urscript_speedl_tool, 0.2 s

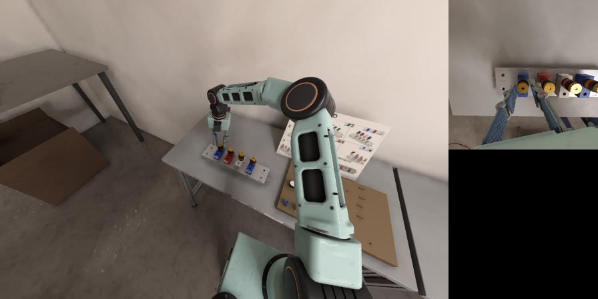R -21 596 545, 1 100 0, 98 -1 -21, 34. Base. Head 24 50. Camera 694, 0 77 64, 100 0 0

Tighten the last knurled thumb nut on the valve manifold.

speedl(in_tool([0.000, 0.000, 0.000, 0.04, -0.02, -0.14]), a=5)
rq_move(191)
set_base([0.000, 0.000, 0.00])
set_head([0.00, 0.00])
